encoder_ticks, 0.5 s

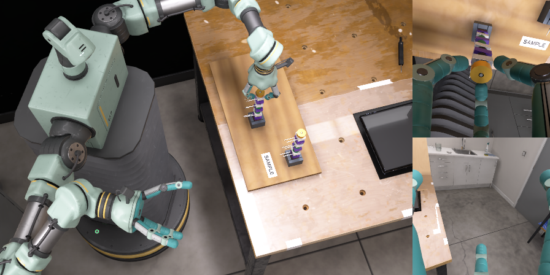R joints 32 95 18 141 -138 76 -31, 420 -372 563, 100 3 -7, 0 -94 -34, 142, tips 0 -82 147, 71 41 147, -71 41 147. L joints 94 35 -83 95 137 -123 -98, 521 180 228, 0 0 -100, 93 -36 0, 37, tips 0 26 146, 23 -13 146, -23 -13 147. Torso joints 429. Camera 583 -677 1749, -12 40 -91, 97 23 -2
2408,3131,2254,3652,475,2907,1694,142,0,-82,147,71,41,147,-71,41,147,3117,2448,1108,3125,3605,643,932,37,0,26,146,23,-13,146,-23,-13,147,429

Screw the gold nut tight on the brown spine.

2408,3131,2254,3652,475,2907,1694,142,0,-82,147,71,41,147,-71,41,147,3246,2446,908,3124,3595,841,1682,37,0,26,146,23,-14,146,-24,-13,147,429
